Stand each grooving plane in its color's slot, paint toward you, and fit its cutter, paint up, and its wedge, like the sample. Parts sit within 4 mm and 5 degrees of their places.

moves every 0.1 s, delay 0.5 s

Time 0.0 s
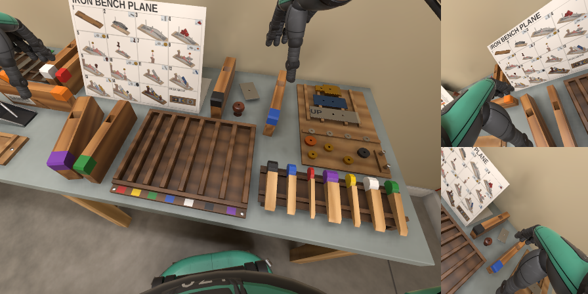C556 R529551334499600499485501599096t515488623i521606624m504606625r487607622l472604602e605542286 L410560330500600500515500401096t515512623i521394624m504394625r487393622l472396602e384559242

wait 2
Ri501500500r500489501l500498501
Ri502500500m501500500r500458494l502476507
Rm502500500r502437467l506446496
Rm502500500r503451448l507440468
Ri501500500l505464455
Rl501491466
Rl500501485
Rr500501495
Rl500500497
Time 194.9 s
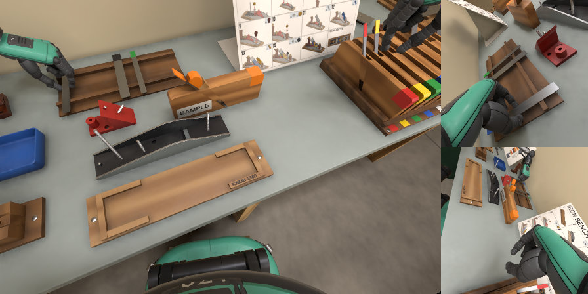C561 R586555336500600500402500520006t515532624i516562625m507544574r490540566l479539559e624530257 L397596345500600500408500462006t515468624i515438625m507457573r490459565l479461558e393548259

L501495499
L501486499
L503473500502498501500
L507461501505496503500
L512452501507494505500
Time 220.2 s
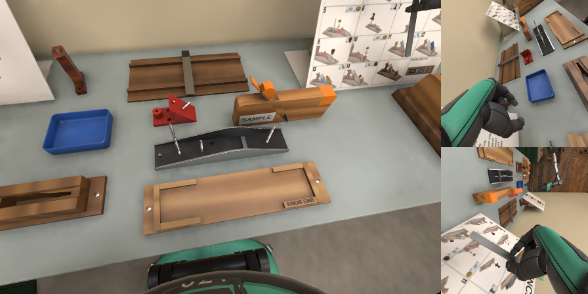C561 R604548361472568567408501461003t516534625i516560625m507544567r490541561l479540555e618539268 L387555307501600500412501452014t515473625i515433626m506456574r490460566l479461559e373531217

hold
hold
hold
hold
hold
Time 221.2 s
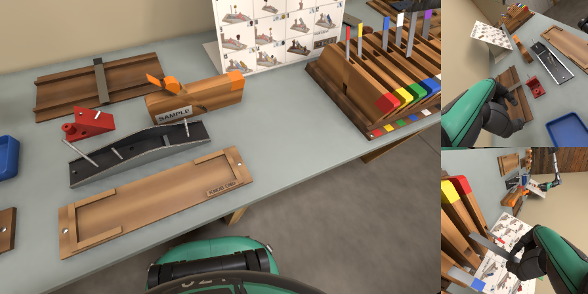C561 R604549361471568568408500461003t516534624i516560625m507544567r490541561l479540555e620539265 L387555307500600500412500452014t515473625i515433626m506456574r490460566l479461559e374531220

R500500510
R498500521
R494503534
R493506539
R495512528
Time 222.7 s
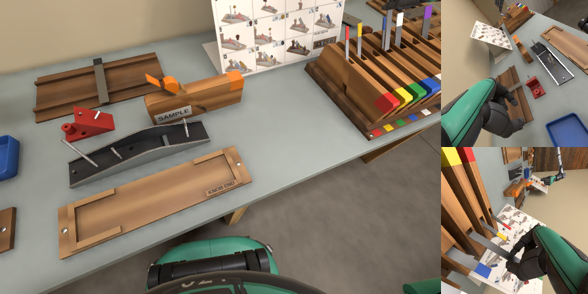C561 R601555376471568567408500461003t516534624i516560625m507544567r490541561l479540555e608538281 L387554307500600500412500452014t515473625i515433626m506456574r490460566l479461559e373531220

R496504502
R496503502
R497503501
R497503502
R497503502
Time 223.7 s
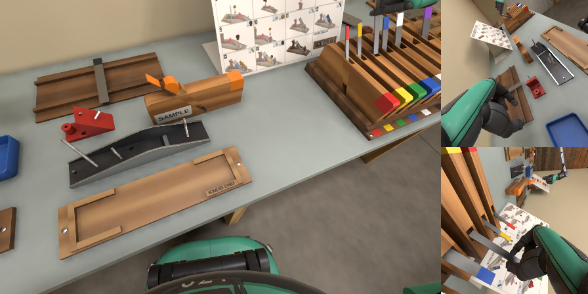C561 R598560378471568567408500461003t516534624i516560625m507544567r490541561l479540555e606540282 L387554307500600500412500452014t515473625i515433626m506456574r490460566l479461559e373531220

hold
hold
hold
R502504497499500500500
R504508495499501501500t501506499
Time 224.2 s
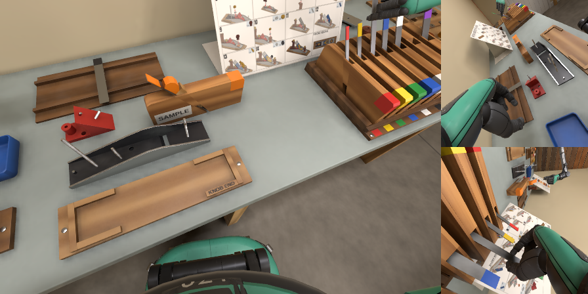C561 R598563377471568567408500461003t515534624i516560625m507544567r490541561l479540555e607542281 L387554307500600500412500452014t515473625i515433626m506456574r490460566l479461559e373531220

R506512491499501501500
R506515489
R506517486
R505518486500500501500e511506483
R505515488
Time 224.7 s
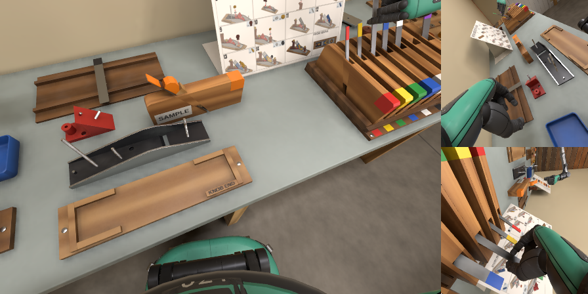C561 R599564376471568567408500461003t516534624i516560625m507544567r490541561l479540555e608543280 L387554307500600500412500452014t515473625i515433626m506456574r490460566l479461559e374531220

R504512490
R502507494
hold
hold
hold
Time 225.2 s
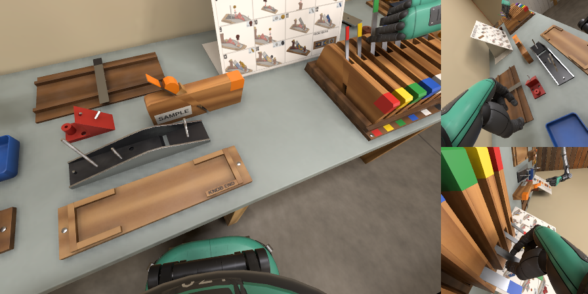C561 R602573370471568567408498462003t516534625i516560625m507544567r490541561l479540555e612547273 L387555307500600500412500452014t515473625i515433626m506456574r490460566l479461559e373531220

hold
hold
R500500500
hold
R500500499
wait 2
Rt500504499i500496499 L506502509
R501498499t500502500i500499500 L513505519500501500500t500501500i499499500
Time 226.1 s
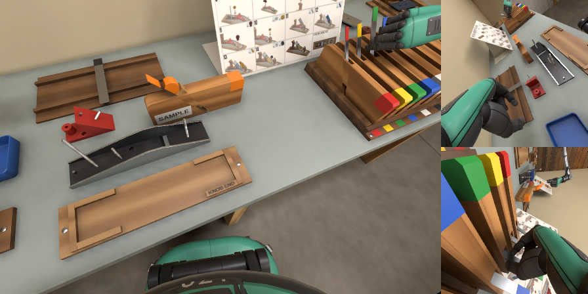C561 R603575368471568567408498462003t516534625i516560625m507544567r490541561l479540555e614548270 L387555307500600500412500452014t515473625i515433626m506456574r490460566l479461559e373531220

R503492494499500500500t500499500i500501500 L522509532500502500500
R504484490497500499500t500499500i500501500 L527511540500503500500t500502500i500499500
R504471490492500497500t500498500i500502500 L531512544500503500500t500501500
R501462492487501495500t500496500i500503500m500500501r500500501 L531512545500503501500t500502500i500499500
R495465490484505495500t500495500i500504500m500500502r500500502l500500502 L531512545500503501500t500501500
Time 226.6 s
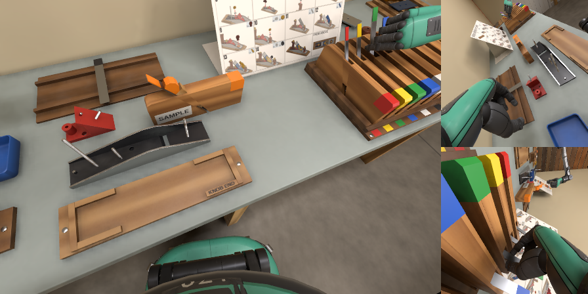C561 R603575368471568567408498462003t516534625i516560626m507544567r490541561l479540555e614548270 L388555309500600500412500452014t515473625i515433626m506456574r490460566l479461559e374532221

R490476486483508496500t499497499m499501503l500499504 L531513545501503501500t500502500i499498500
R487486482484511498500i499501500m499500502r500500502 L531513545501502500500i500499500
R485492481485512499500m500500502r500500502 L530515543501502500500i500498500
R484495480486513499500m500500502l500500501 L525523537501502501500i500499500
R484495479486513499500m500500502r499500502 L519533529501502501500
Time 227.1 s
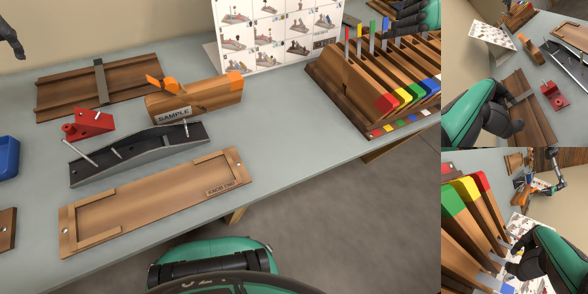C561 R604563364475578558407498463008t516530625i516563626m507544568r491541561l479540555e615543271 L402561329500600499410500457017t515476625i515431626m506456574r490460566l479461559e380541243

R483494479485513499500m500500502 L511541518
R483494479485512499500 L504543507e505513500
R484495479485512499500m500500502 L500538501e500513495
R485495479486513499500r500499501 L499529500e499510496
R485496480486513499500m500499501e505491492 L500517500
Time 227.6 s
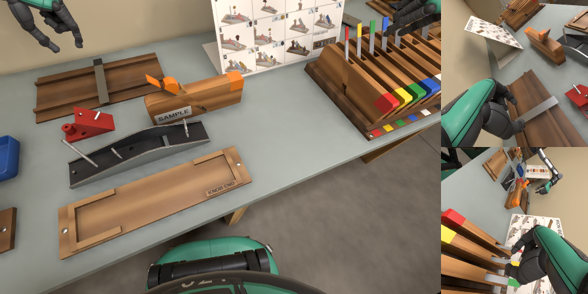C561 R597558354489592538401495484011t515528624i515565626m506544571r490541564l478539559e619539266 L416570350500600499408500461020t515477625i515429626m506456574r490460566l479461559e394543264

R486496481486512499500e504491493
R488496485488509500500
R491497489492507500500
R495499494496504500500
hold
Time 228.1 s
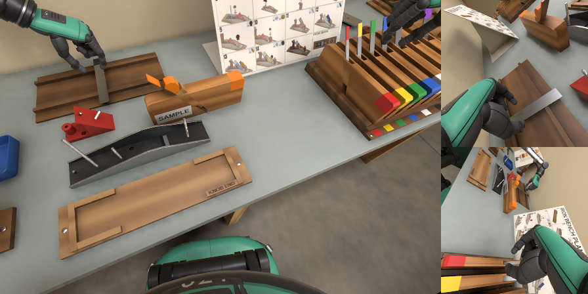C561 R590556342498599515400497507011t515528624i515565626m506544574r490540566l478539559e623535260 L418588354500600500408500461020t515477625i515429626m506456574r490460566l479461559e399548266

hold
hold
R500499500 L500508500
L500516501
L501520501
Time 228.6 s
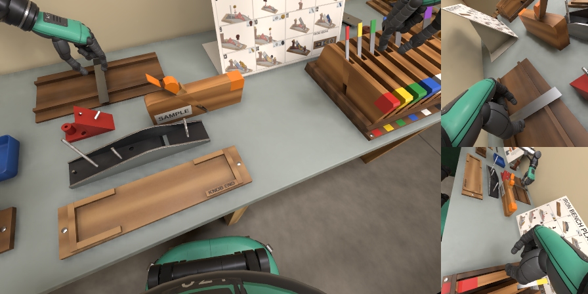C561 R585555336500600500402500520011t515528624i515565626m506543574r490540566l478539559e624533257 L418589354500600500408500461020t515477625i515429626m506456574r490460566l479461559e399549266

L500516501
L500509500
L500503500
hold
Lt500496500i500504500
Lt500494500i500506500
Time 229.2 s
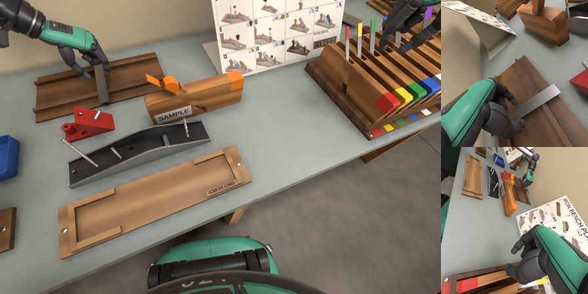C561 R585555336500600500402500520011t515528624i515565626m506543574r490540566l478539559e624532257 L418594354500600500408500461020t515477625i515429626m506456574r490460566l479461559e399550266

Li500506500
Lt500495500i500507500
Lt500495500i500502500
Lt500498499i500504499
Lt501494498i501508497m500500498r500500498l500500498
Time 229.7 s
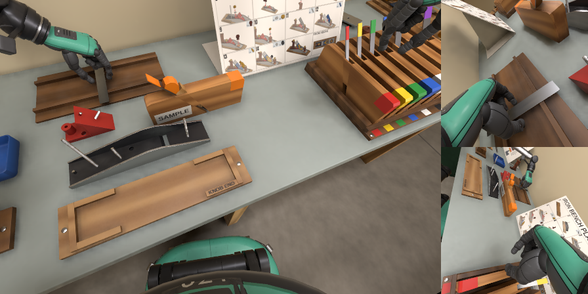C561 R585555336500600500402500520011t515528624i515565626m506543574r490540566l478539559e624533257 L418596354500600500408500461017t515475625i515431626m506456574r490460566l479461559e400551266

Lm500500497r500500497
Lt501493498i501508498m500500497r500500497l501500497
Li501507499m500500497r500500497
Lm500500497r500500497l501499498
hold
Lm500500497r500499498l500499498
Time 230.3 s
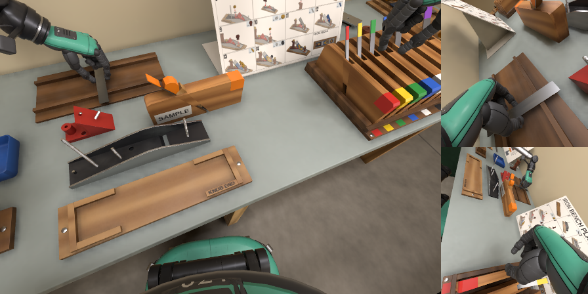C561 R585555336500600500402500520011t515528624i515565626m506543574r490540566l478539559e624533257 L418596354500600500408500461011t515471625i515436626m506456573r490460566l479461559e400551266

hold
L500494499
L500485499
L503472498501500500500r500499499
L507459494502500501500
L511450490504501501500
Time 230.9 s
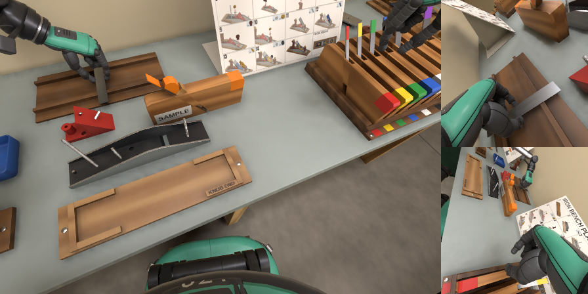C561 R585555336500600500402500520011t515528624i515565626m506543574r490540566l478539559e624533257 L418596354500600500408500461011t515471624i515437626m507456567r490459560l479460554e400551266

L514446487505502501500
L517447487505502501500
L521448488505501501500e491486496
L530455489505502501500
L539463491506502501500
